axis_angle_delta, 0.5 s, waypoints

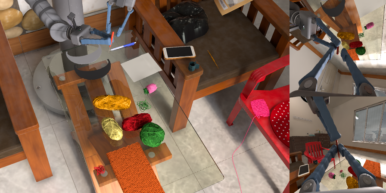R 489 -41 288, 84 49 23, 47 -87 16, 4. L 494 -23 332, 19 -42 -89, 72 67 -17, 24. Camera 1523 -622 1465, -48 37 -80, 56 83 4

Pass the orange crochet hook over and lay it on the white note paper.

right position: -0.1 0.0 -0.2; rotation: -0.48 0.87 -0.03 1.1; gripper: 0.0
left position: -0.2 1.6 1.8; rotation: 0.85 -0.52 0.04 0.5; gripper: 6.8
